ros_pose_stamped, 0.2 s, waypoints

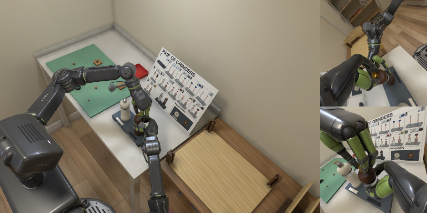R 519 94 109, -12 81 -57, 99 15 0, 41, tips 16 17 125, 24 73 126, 6 73 124, -10 43 56, -22 42 51. L 519 99 184, -1 1 -100, -3 100 1, 17, tips 15 -28 124, 24 -60 126, 6 -60 125, -10 -41 66, -22 -39 60. Base. Camera 82 -447 1113, 46 44 -78, 75 -65 7
right_pose: {position: {x: 0.5193, y: 0.0940, z: 0.1091}, orientation: {x: -0.580, y: -0.671, z: -0.301, w: 0.350}}
right_gripper: {position: 0.0411}
right_thumb: {thumb_x: 0.0156, thumb_y: 0.0171, thumb_z: 0.1246}
right_index: {index_x: 0.0237, index_y: 0.0732, index_z: 0.1256}
right_middle: {middle_x: 0.0063, middle_y: 0.0733, middle_z: 0.1243}
right_ring: {ring_x: -0.0102, ring_y: 0.0427, ring_z: 0.0557}
right_little: {little_x: -0.0218, little_y: 0.0415, little_z: 0.0512}
left_pose: {position: {x: 0.5188, y: 0.0992, z: 0.1845}, orientation: {x: 0.016, y: -1.000, z: -0.007, w: 0.004}}
left_gripper: {position: 0.0166}
left_thumb: {thumb_x: 0.0148, thumb_y: -0.0282, thumb_z: 0.1241}
left_index: {index_x: 0.0240, index_y: -0.0595, index_z: 0.1256}
left_middle: {middle_x: 0.0063, middle_y: -0.0600, middle_z: 0.1251}
left_ring: {ring_x: -0.0099, ring_y: -0.0405, ring_z: 0.0656}
left_little: {little_x: -0.0215, little_y: -0.0393, little_z: 0.0596}
base: {forward: 0.0000, left: 0.0000, turn_left: 0.000}

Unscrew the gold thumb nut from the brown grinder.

right_pose: {position: {x: 0.5189, y: 0.0944, z: 0.1089}, orientation: {x: -0.580, y: -0.671, z: -0.301, w: 0.350}}
right_gripper: {position: 0.0266}
right_thumb: {thumb_x: 0.0180, thumb_y: 0.0493, thumb_z: 0.1162}
right_index: {index_x: 0.0220, index_y: 0.0585, index_z: 0.1223}
right_middle: {middle_x: 0.0058, middle_y: 0.0558, middle_z: 0.1176}
right_ring: {ring_x: -0.0105, ring_y: 0.0422, ring_z: 0.0561}
right_little: {little_x: -0.0211, little_y: 0.0406, little_z: 0.0521}
left_pose: {position: {x: 0.5178, y: 0.1007, z: 0.1844}, orientation: {x: 0.232, y: -0.973, z: -0.002, w: 0.002}}
left_gripper: {position: 0.0157}
left_thumb: {thumb_x: 0.0152, thumb_y: -0.0276, thumb_z: 0.1240}
left_index: {index_x: 0.0231, index_y: -0.0610, index_z: 0.1255}
left_middle: {middle_x: 0.0063, middle_y: -0.0550, middle_z: 0.1251}
left_ring: {ring_x: -0.0099, ring_y: -0.0404, ring_z: 0.0648}
left_little: {little_x: -0.0209, little_y: -0.0393, little_z: 0.0589}
base: {forward: -0.0001, left: 0.0002, turn_left: 0.000}
